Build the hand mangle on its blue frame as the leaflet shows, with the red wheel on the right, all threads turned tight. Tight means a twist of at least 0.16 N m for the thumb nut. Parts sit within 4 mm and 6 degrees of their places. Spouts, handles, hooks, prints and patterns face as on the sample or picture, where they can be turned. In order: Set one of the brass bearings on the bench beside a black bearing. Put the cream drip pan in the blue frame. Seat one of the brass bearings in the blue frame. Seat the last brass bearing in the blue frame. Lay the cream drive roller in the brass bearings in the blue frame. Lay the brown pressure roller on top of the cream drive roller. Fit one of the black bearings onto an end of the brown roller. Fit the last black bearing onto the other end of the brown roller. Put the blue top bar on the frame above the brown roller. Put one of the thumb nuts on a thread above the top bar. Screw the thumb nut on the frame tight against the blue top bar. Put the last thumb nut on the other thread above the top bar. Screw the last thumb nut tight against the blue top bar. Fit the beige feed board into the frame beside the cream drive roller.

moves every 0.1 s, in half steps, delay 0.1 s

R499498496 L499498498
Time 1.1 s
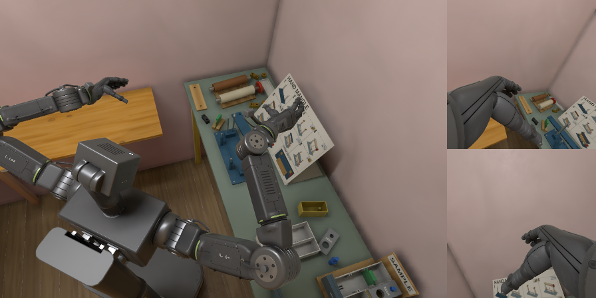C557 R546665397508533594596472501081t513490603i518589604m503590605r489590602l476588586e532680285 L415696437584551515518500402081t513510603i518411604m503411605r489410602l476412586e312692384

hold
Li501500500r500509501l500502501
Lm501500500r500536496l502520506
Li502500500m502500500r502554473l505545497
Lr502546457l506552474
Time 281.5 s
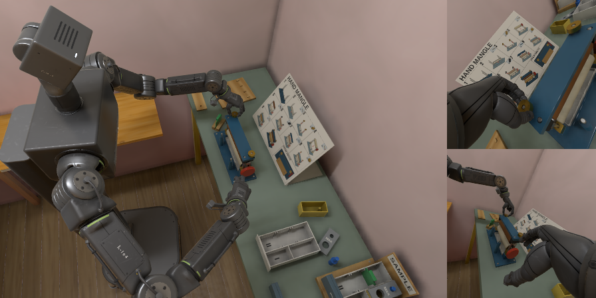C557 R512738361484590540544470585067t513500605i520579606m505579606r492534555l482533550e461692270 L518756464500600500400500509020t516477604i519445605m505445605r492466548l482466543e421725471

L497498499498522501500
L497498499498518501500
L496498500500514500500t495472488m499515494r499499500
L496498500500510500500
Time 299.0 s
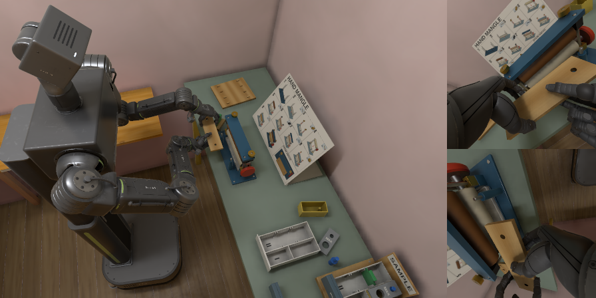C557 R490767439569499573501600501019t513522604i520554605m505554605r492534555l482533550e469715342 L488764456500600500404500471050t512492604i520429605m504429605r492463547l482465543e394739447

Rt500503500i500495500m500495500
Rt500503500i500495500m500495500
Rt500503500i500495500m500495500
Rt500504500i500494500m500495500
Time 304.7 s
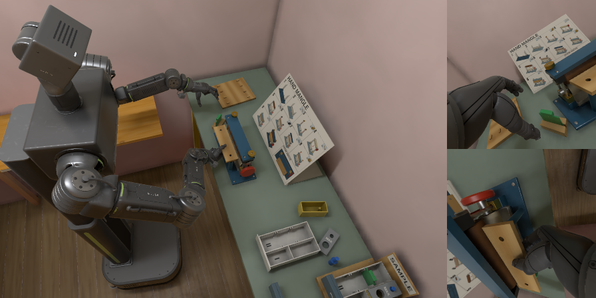C557 R507771427567500574500600500005t512528604i519545606m505545605r492536547l482535543e474711332 L488758484535593488410530469074t513504604i520417606m506418605r492466556l482467550e381733460

R502508499
R502510499
R502510499499500498500
R502512499
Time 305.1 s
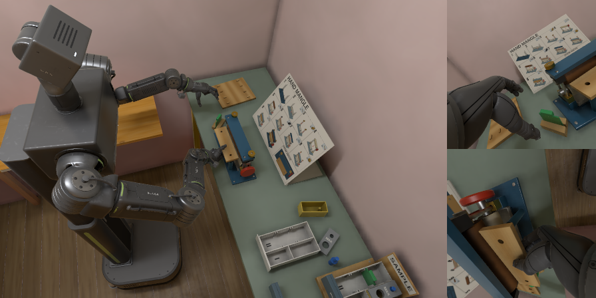C557 R507772427567501574501600499005t511528604i521544606m504546606r492536547l482535543e474712333 L488758484535593488410530469074t513504604i520417606m506418605r492466556l482467550e381733460

R501512497
R499512498
R499512496
R499514496
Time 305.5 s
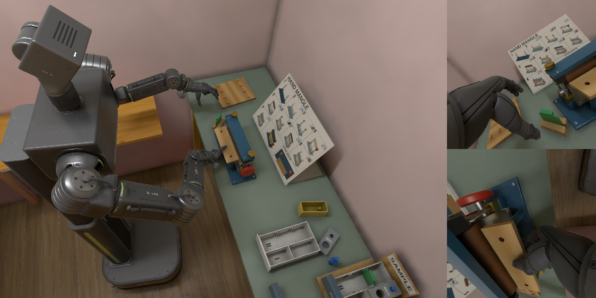C557 R508774427567500574501600499005t512527604i521544606m504545605r492536547l482535543e473713334 L488758484535593488410530469074t513504604i520417606m506418605r492466556l482467550e381733460

R499498498t503522492
hold
hold
hold
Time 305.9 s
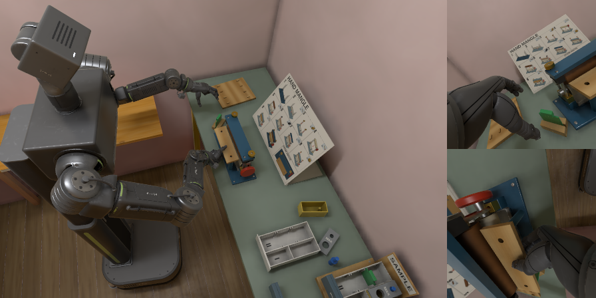C557 R508774427567500574501600499005t512526605i521543605m504543605r492536547l482535543e473713334 L488758484535593488410530469074t513504604i520417606m506418605r492466556l482467550e381733460

hold
hold
R499496496t504523491i496490495m501493496
R499494496499500503500
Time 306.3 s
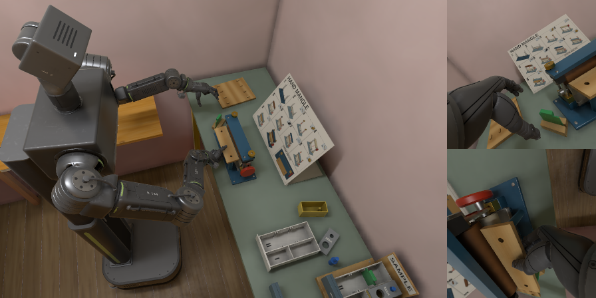C557 R508774427567500574501600498005t512526605i521543605m504544605r492536547l482535543e473713334 L488758484535593488410530469074t513504604i520417606m506418605r492466556l482467550e381733460

R499490496498500507500
R496490495498500511500
R496490495496500512500
R496492495498500511500
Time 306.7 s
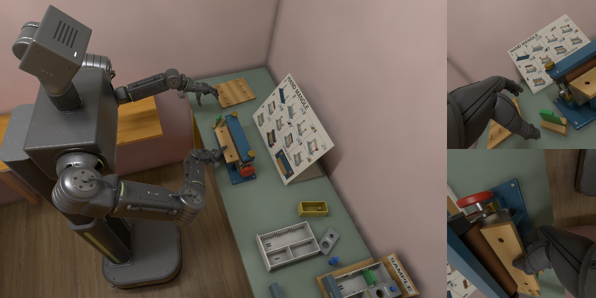C557 R507773427567504574497600498005t512527604i520544605m506545605r492536547l482535543e474711333 L488758484535593488410530469074t513504604i520417606m506418605r492466556l482467550e381733460

R499494496498500507500
hold
hold
hold
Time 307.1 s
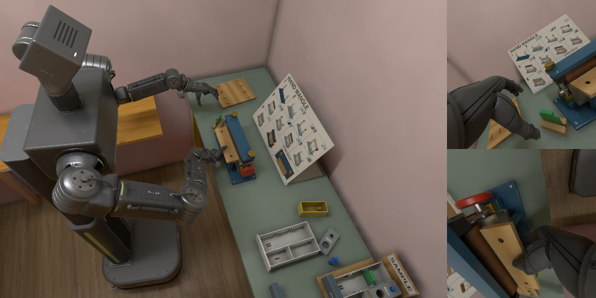C557 R507773427567507574493600496005t512527604i520544605m506545605r492536547l482535543e476709333 L488758484535593488410530469074t513504604i520417606m506418605r492466556l482467550e381733460

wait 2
R497498499503498503500
R497500499t505522491i496488494m499492496
R497502499506498504500
R497506499
